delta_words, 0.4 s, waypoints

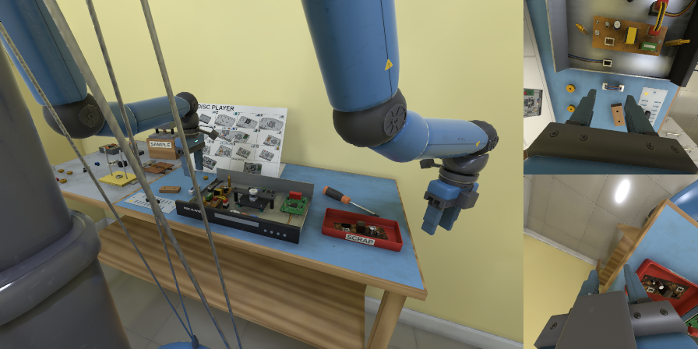R 439 363 481, 0 100 0, -95 0 -32, 46. L -236 347 769, 0 100 -1, -40 -1 -92, 52. Base. Camera 436, 0 43 90, 100 -1 0

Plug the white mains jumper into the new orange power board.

R right 0 L left 5 down 36 near 8 ccw 3 B500500500
